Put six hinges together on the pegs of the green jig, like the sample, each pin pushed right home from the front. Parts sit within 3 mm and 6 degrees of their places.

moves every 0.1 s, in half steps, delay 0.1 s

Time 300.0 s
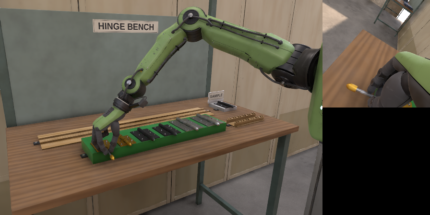C517 R455597441501600495411499455008t515535624i525557626m506558625r490543556e524498474

Rr500499505
Ri500505499r500499505
Rr500499505
R502500498r500499505
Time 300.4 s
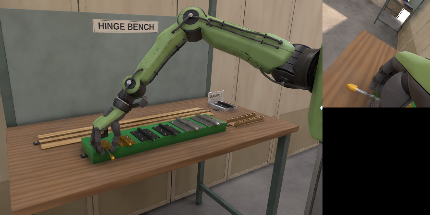C517 R455597441501600495411499455020t515530624i524564625m506564625r490542561e524498474

R509506493r500499504
R516510486
R519510480
R519508476500498498500
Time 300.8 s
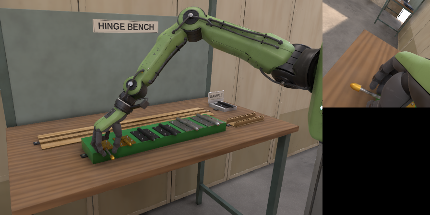C517 R457598439501600495411499455020t515529624i524565625m506564625r490540566e524498473

R520506474
R520504472500500500500
R514498470
R508494467
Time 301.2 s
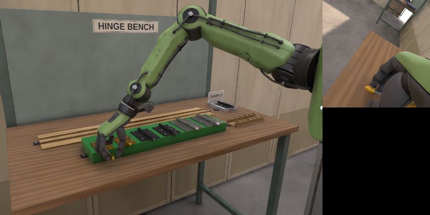C517 R461599434502600495411499455020t515529624i524565625m506564625r490540566e523496470

R503494464502500498500
R497498465504502497500
R490500472504502497500
R482500483504502497500
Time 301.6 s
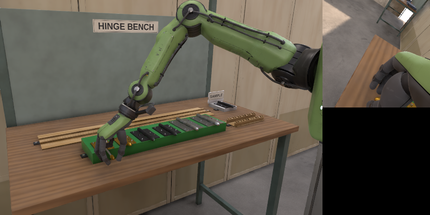C517 R461598427503600497410501455020t515529624i524565625m506564625r490540566e521493462

R476498511
R473496535
R474494543500500500500
R476494541
